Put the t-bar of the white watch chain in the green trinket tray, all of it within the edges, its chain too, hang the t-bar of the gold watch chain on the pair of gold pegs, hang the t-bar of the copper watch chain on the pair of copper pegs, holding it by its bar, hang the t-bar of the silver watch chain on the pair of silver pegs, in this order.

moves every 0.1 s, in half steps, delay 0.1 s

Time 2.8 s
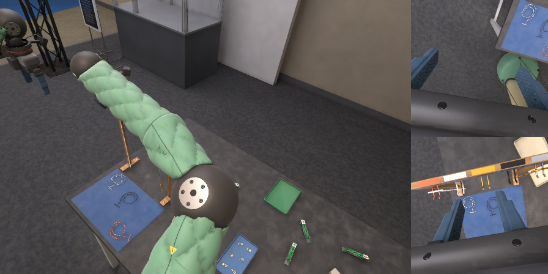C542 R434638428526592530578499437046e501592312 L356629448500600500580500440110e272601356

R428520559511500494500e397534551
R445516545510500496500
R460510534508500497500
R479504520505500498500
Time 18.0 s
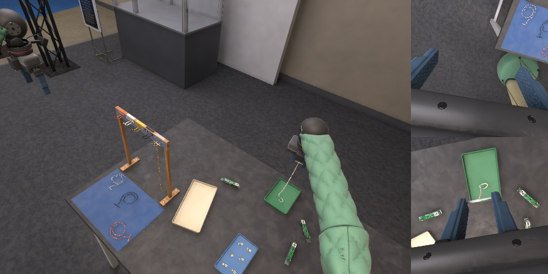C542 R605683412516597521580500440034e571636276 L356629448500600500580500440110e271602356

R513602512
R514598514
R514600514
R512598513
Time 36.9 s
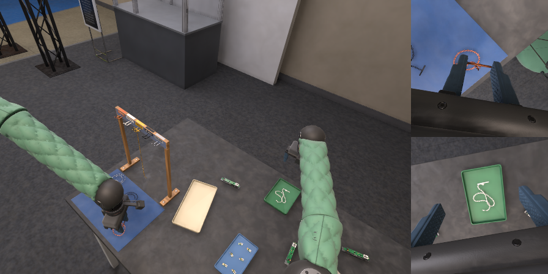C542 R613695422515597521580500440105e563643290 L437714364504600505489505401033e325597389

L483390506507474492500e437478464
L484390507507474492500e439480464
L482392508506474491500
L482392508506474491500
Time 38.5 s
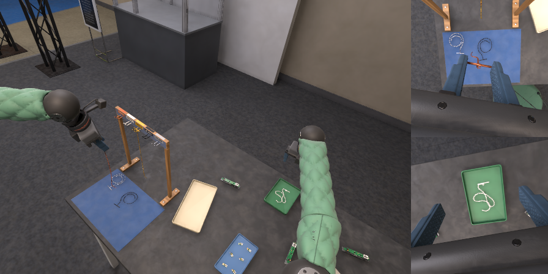C542 R613695422516597521580500440105e562644290 L421655409524593528561508421033e283606370

L487490590503480486500
L489492580505482489500e510514517
L491494565504484491500
L494494552501488492500
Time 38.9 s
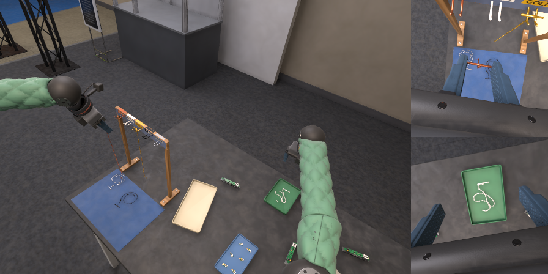C542 R613695422516597521580500440105e562643290 L419654428528590533572503430033e282609371

L496492542501490492500
L496494531502494494500
L497496518502496496500
L498496506
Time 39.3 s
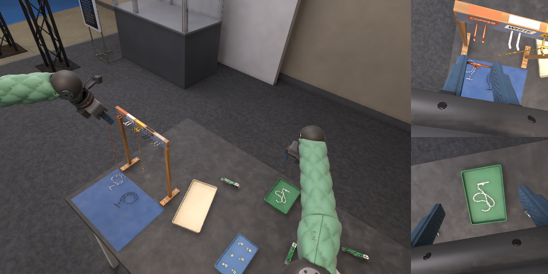C542 R613695422515597521580500440105e563644290 L417653437530588536576500435033e282611372

L500494500500498500500
hold
hold
hold
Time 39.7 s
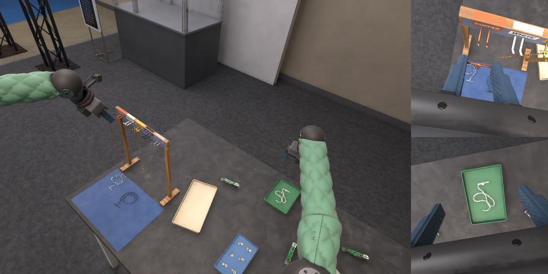C542 R613695422515597521580500440105e563644290 L417653438530588536577500436033e282610372

L502498501
L507498505
L514498512
L520498519
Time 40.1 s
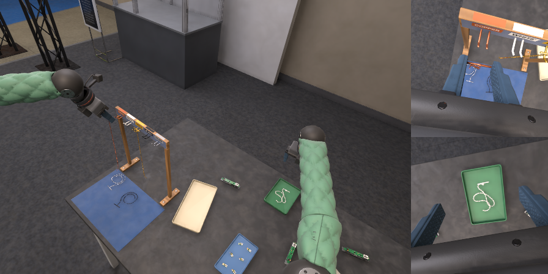C542 R613695422516597521580500440105e563644290 L418653439530588536577500436033e284609373

L523502522
L521504522
L517510516
L511512511
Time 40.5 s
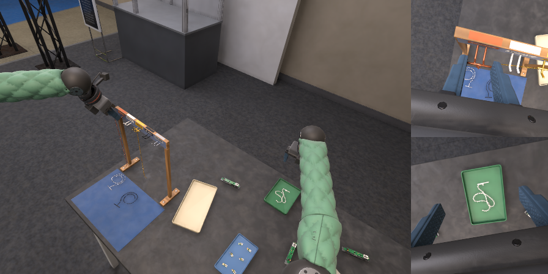C542 R613695422515597521580500440105e563644290 L423655444530589536577500436033e289606375

L505510504
L502504501501500498512
hold
L502498496
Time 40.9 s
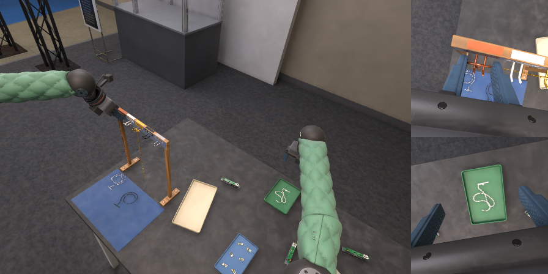C542 R613695422516597521580500440105e563643290 L424657446531588536577499436043e290606376

L502496496
hold
hold
hold
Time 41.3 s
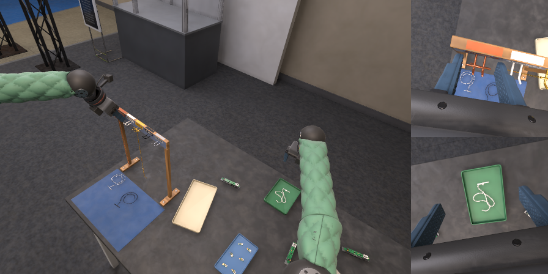C542 R613695422515597521580500440105e563643290 L424657446531588536577499436045e290606376

hold
hold
L500496496
hold
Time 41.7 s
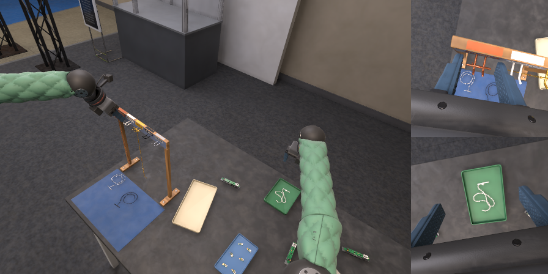C542 R613695422515597521580500440105e563643290 L424657446531588536577499436045e290606376

L500496496
hold
hold
hold
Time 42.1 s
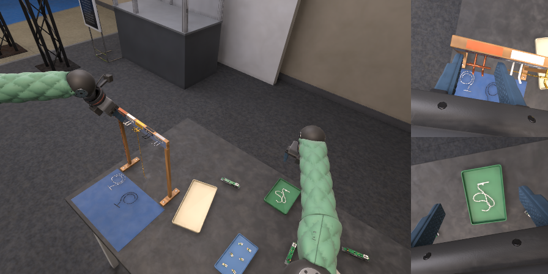C542 R613695422515597521580500440105e563643290 L424657445531588536577499436045e290606376

hold
hold
hold
hold
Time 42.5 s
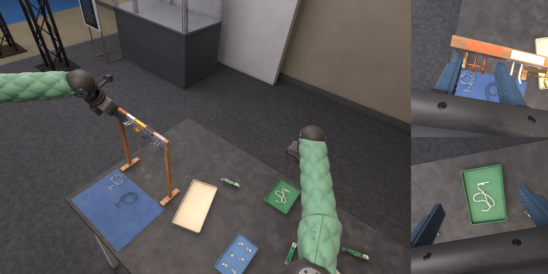C542 R613695422515597521580500440105e563643290 L424657445531588536577499436045e290606376

hold
hold
hold
hold
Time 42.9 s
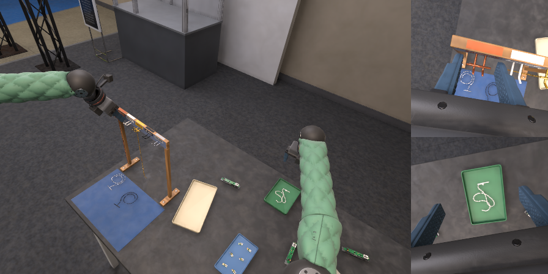C542 R613695422515597521580500440105e563643290 L424657445531588536577499436045e290606376

hold
L499490493
L494482489
L485464479
